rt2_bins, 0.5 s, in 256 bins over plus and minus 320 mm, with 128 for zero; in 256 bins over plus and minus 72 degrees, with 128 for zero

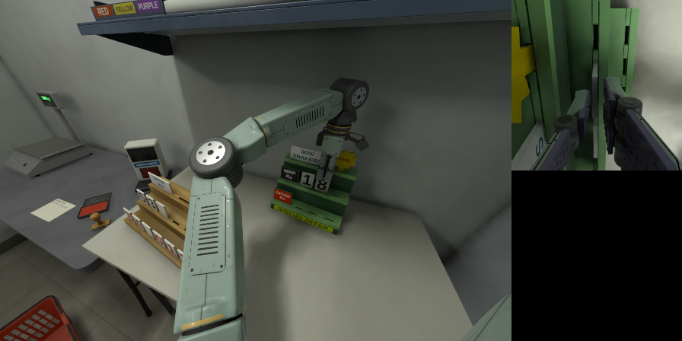R 552 -442 1026, 0 0 -100, -56 83 0, 13. Base. Camera 236 -38 1353, 75 -36 -56, -43 -90 0

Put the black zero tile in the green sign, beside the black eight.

0 138 160 140 128 128 128 204 128 128 128
